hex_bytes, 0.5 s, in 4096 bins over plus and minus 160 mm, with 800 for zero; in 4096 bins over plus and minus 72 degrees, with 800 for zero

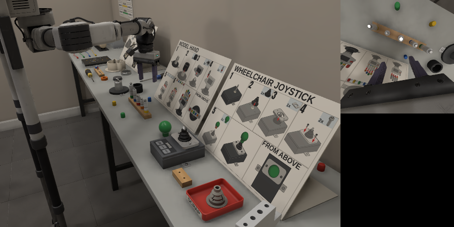R -115 406 1219, -1 100 1, -86 -1 51, 62. Base. Camera 541, -2 43 90, 100 4 0

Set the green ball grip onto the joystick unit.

CD23107F28057FD6E16F8800800800
